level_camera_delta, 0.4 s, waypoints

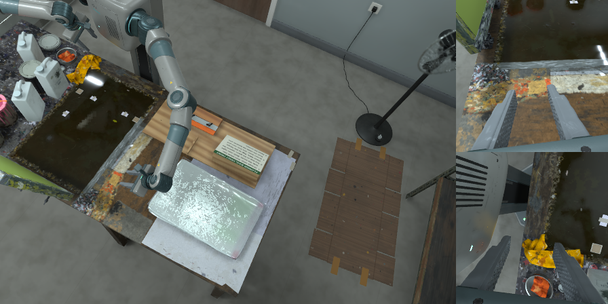R -540 1290 1231, 15 94 31, -42 34 -84, 65. L -297 1410 573, -65 69 32, 38 -7 92, 47. Base. Camera 1579, 9 88 46, 99 -11 0

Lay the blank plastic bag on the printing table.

L657541533479539468500 B500500500
